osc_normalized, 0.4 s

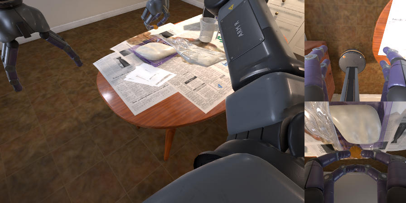R 832 -630 172, 40 -9 -91, 8 99 -7, 24, tips 22 -20 157, 22 23 157, -22 7 158, -22 -7 157. L 615 -48 277, 0 0 -100, 0 -100 0, 151, tips 22 88 176, 22 -88 176, -22 -88 176, -22 88 176. Camera 110 -49 589, 51 -41 -76, -62 -78 0

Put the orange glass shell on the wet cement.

[0.001, -0.003, -0.261, 0.000, 0.000, 0.000, 0.88, 0.000, 0.000, 0.000, 0.000, 0.000, 0.000, 0.000, 0.000, 0.000, 0.000, 0.000, 0.000, -0.001, -0.002, -0.259, 0.000, 0.000, 0.000, -1.00, 0.000, 0.000, 0.000, 0.000, 0.000, 0.000, 0.000, 0.000, 0.000, 0.000, 0.000, 0.000]
